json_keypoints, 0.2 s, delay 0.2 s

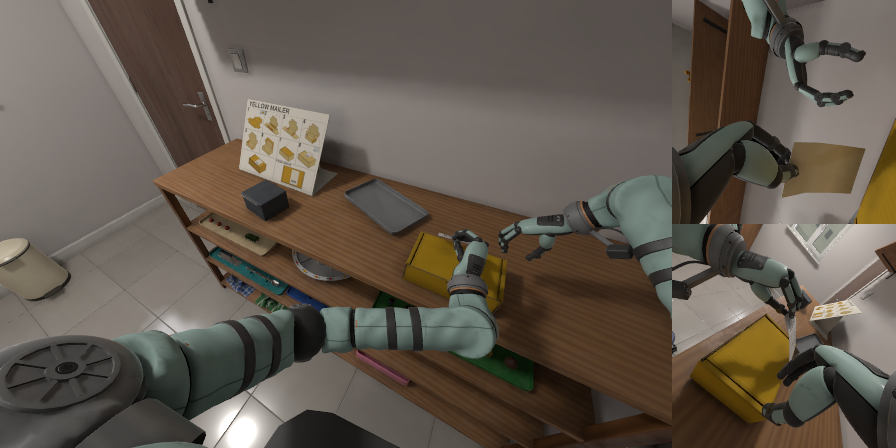R 595 -200 995, 0 0 -100, 21 98 0, 34, tips 12 16 104, 17 63 105, 4 63 106. L 556 -69 1022, 85 36 -39, -49 25 -83, 0, tips 13 -34 104, 18 -43 105, 4 -41 105. Base. Head 23 39. Camera 113 31 1427, 67 30 -68, 38 -92 -3
{"right": {"points": [595.1, -199.9, 1114.9, 589.1, -226.4, 994.9, 600.3, -173.2, 994.9], "thumb": [12.4, 15.9, 104.2], "index": [17.3, 62.9, 105.3], "middle": [3.7, 62.8, 105.6]}, "left": {"points": [454.3, -112.1, 1069.4, 551.0, -66.6, 1013.9, 560.9, -71.6, 1030.5], "thumb": [13.5, -34.2, 103.9], "index": [17.7, -43.4, 104.6], "middle": [3.6, -41.1, 105.2]}, "base": [0.0, 0.0, 0.000], "head": [0.394, 0.678]}

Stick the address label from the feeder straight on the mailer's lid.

{"right": {"points": [594.9, -200.3, 1115.1, 588.9, -226.8, 995.1, 600.1, -173.2, 995.2], "thumb": [12.3, 15.6, 104.2], "index": [17.2, 63.1, 105.4], "middle": [3.7, 63.0, 105.6]}, "left": {"points": [457.3, -154.3, 1066.8, 553.9, -107.8, 1012.0, 563.8, -113.1, 1028.6], "thumb": [13.5, -44.7, 99.9], "index": [17.2, -36.5, 101.7], "middle": [4.0, -36.2, 102.5]}, "base": [-0.1, 0.0, 0.000], "head": [0.392, 0.679]}
